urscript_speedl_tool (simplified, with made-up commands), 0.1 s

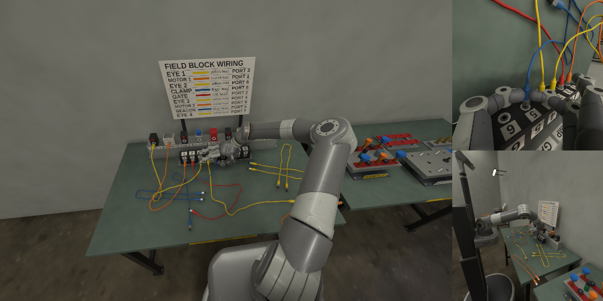R -61 777 630, -61 79 -6, -78 -61 -9, 5, tips 0 -17 157, 30 94 176, 0 12 159, -30 96 176. Base. Head -8 47. Camera 815, 0 73 68, 100 0 0

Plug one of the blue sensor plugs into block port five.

speedl(in_tool([-0.035, -0.001, -0.005, 0.00, 0.00, 0.00]), a=5)
rq_move(255)
set_thumb([0.000, 0.000, 0.000])
set_index([0.000, 0.000, 0.000])
set_middle([0.000, 0.000, 0.000])
set_ring([0.000, 0.000, 0.000])
set_base([0.000, 0.000, 0.00])
set_head([0.00, 0.00])
